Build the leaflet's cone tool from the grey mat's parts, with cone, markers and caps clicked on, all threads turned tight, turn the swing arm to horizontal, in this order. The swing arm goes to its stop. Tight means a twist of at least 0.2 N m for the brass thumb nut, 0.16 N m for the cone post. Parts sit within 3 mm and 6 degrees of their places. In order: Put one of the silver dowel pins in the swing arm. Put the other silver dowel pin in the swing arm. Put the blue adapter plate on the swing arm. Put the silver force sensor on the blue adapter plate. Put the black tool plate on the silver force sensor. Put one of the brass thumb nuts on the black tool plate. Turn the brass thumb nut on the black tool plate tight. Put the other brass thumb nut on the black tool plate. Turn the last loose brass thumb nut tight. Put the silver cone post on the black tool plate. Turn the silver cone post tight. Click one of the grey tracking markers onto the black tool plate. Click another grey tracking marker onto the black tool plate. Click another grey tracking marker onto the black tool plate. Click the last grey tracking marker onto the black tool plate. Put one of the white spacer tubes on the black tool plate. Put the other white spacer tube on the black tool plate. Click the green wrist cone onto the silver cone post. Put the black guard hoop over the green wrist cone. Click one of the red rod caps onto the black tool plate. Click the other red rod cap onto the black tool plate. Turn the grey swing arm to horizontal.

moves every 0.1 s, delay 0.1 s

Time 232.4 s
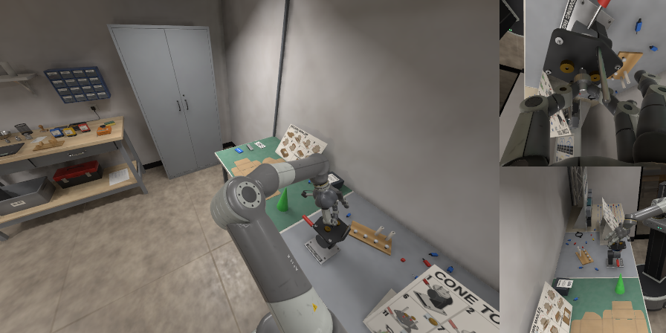C538 R592656359544586474557496582011t500483675i530594676m500517678r470594677e492572312

Rt500514494m500472487
Rt500516493m500470485
R501502500
R501498500
R501495499
R500493499t500514495m500473487
R499495500t500508497i500499501m500481492r500499500
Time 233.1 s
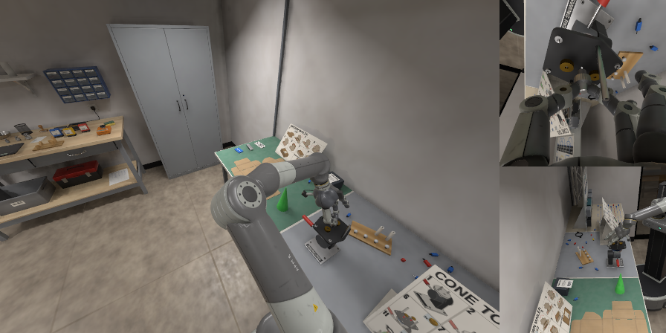C538 R592655358543586474557496582011t500483674i530595676m500517678r470594677e492571311

Rt500506498m500485494
Rt500506498
Rr500501500
hold
R500502500
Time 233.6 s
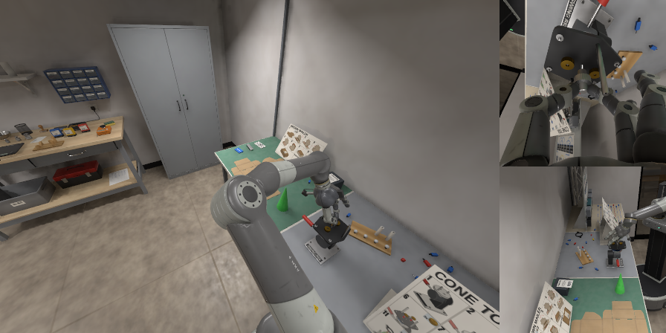C538 R592654358543586474557496582012t500483675i530594677m500517678r470594677e492570311

R500504500
R500506500
R500507500
R500507500e498505502
R500507500t500507498i500501499m500484494e498505502
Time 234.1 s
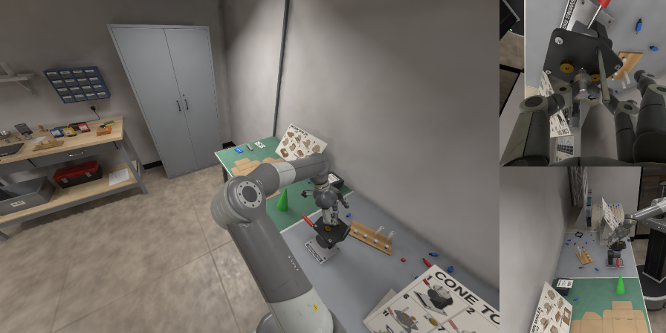C538 R592656359543586474557496582011t500483675i530594677m500517678r470595677e492571312

Rt500509497m500481492e499504502
Rt500511496m500478490
Rt500513495m500475489
Rt500515494m500473487
Rt500516493m500470485
R501502499
R501498499
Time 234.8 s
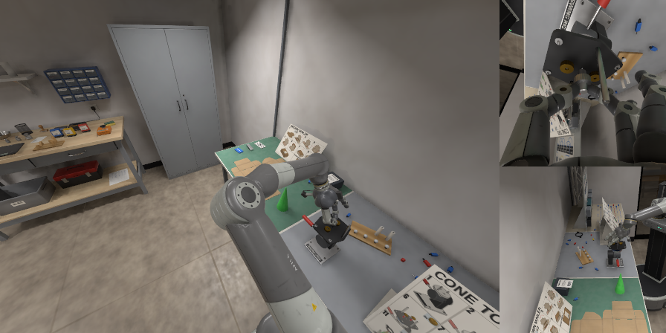C538 R592656359543586474557496582011t500483674i530595676m500517678r470595677e491572312

R500495499
R500493500t500514495m500473488
R500495500t500508497i500499501m500481492r500499500
Rt500506498m500485494
R500500500t500506498
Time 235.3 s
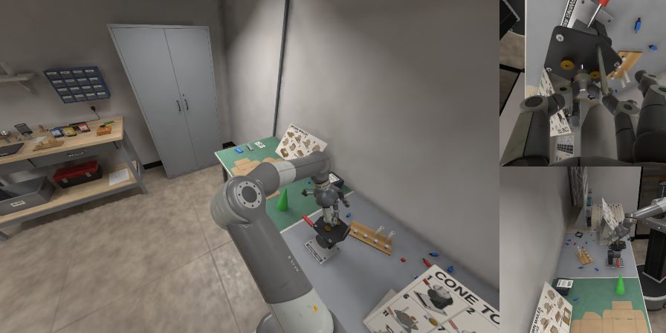C538 R592654358543586474557496582011t500483675i530594676m500517679r470594677e492571311

hold
Rr500501500
R501502500
R501504499
R500506499
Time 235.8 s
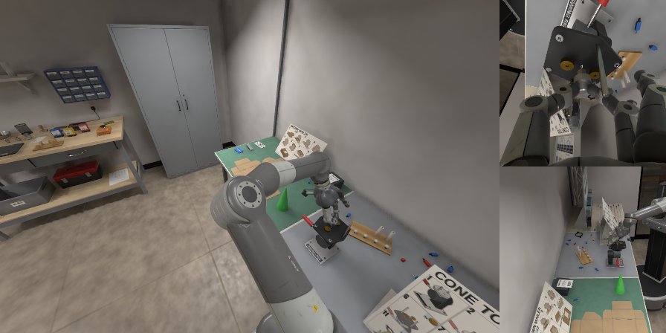C538 R592655358543586474557496582011t500483675i530594677m500517679r470595677e492571311

R500506500
R501506500
R500507500t500508497i500501499m500484493
R500507500t500509497m500481492
Rt500511496m500478491r500500499
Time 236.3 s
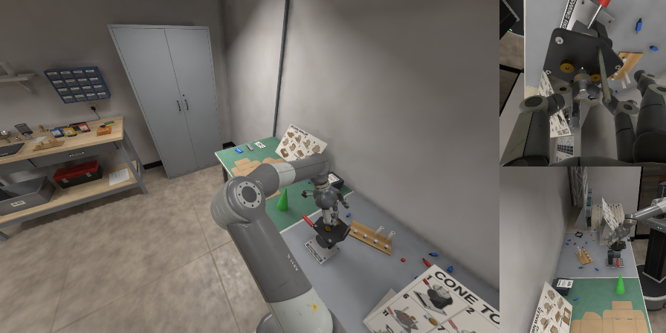C538 R592656359543586474557496582011t500483674i530594677m500517678r470594677e492572312

R501507500t500513495m500476489
Rt500515494m500473487
R501506500t500516493m500470485
R501502500
R501498500
R501495500
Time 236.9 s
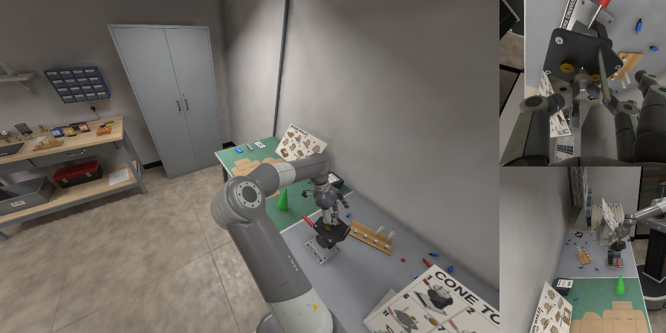C538 R592656358543586474557496582011t500483674i530595676m500517678r470594676e492572312

R500493500t500514495m500473488r500500501
Rt500508497i500499501m500482492r500499501
Rt500506498m500485494
Rt500506498r500499500
hold
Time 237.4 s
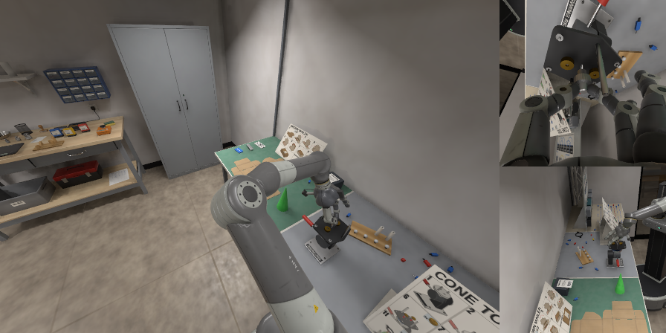C538 R592654358543586474557496582011t500483675i530594677m500517679r470594677e492570311

R500500499501500500500
R500501498503500499500
R499501497505500497500
R499502498
R499503499501500499500
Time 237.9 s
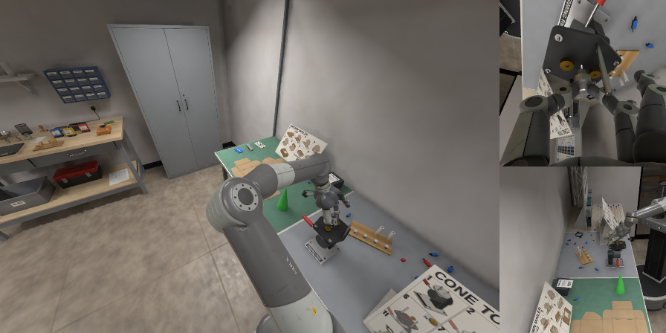C538 R592655358545586478557491581011t500483675i530594677m500517679r470594676e490570309

R501503500
R501503500
R500502500
hold
R500501500
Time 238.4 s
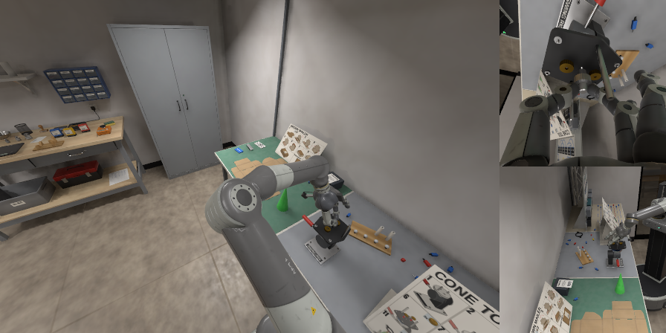C538 R592656358546586478557490581011t500483675i530594677m500517679r470594676e489571309

hold
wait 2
R500501500
R500502500e498504501
R500503500
R500504500
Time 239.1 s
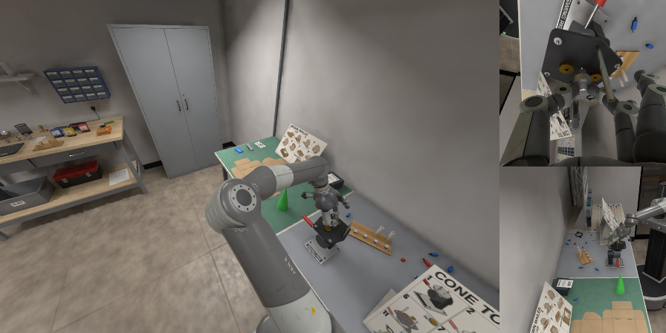C538 R592657358546586478557491581011t500483675i530594677m500517679r470594676e489572309

hold
hold
Rt500508497i500501499m500484493r500501500
R499500500t500507498m500486494
R499500500500503500500t500510497m500481492
R500500502500521500500t500511495m500478490e520498515
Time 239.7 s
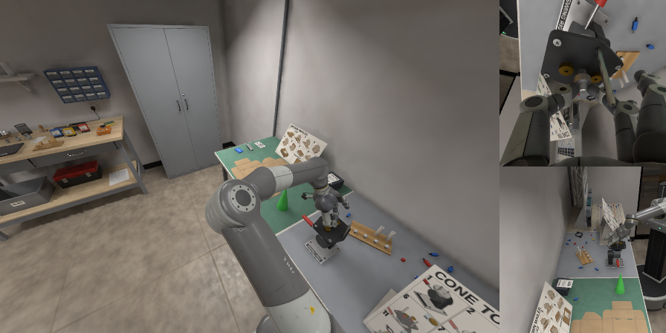C538 R592658358546586478557491581011t500483675i530594676m500517679r470595676e489572310

R502500503500540500500t500514494m500474487e537503531
R504500504500549501500t500515493m500470485
R504500503500551500500t500516493m500469485
R505500502500552500500
R506500502501553501500t500514494m500472487
